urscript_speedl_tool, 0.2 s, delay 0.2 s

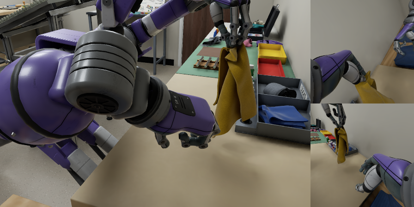R 46 252 366, 0 90 43, 98 -9 18, 40, tips 15 19 125, 24 74 125, 6 74 125, -10 40 66. L 176 131 580, 19 94 -27, -52 33 79, 0, tips 10 -35 125, 17 -50 125, 1 -51 125, -10 -43 56. Base. Camera 455, 0 45 89, 100 0 0

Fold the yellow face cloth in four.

speedl(in_tool([0.000, 0.000, 0.000, 0.00, 0.00, 0.00]), a=5) # right
rq_move(147) # right
set_thumb([0.000, 0.000, 0.000]) # right
set_index([0.000, 0.000, 0.000]) # right
set_middle([0.000, 0.000, 0.000]) # right
set_ring([0.000, 0.000, 0.000]) # right
speedl(in_tool([0.004, 0.008, -0.035, 0.05, -0.06, -0.18]), a=5) # left
rq_move(255) # left
set_thumb([0.000, 0.000, 0.000]) # left
set_index([0.000, 0.000, 0.000]) # left
set_middle([0.000, 0.000, 0.000]) # left
set_ring([0.000, 0.000, 0.000]) # left
set_base([0.000, 0.000, 0.00])
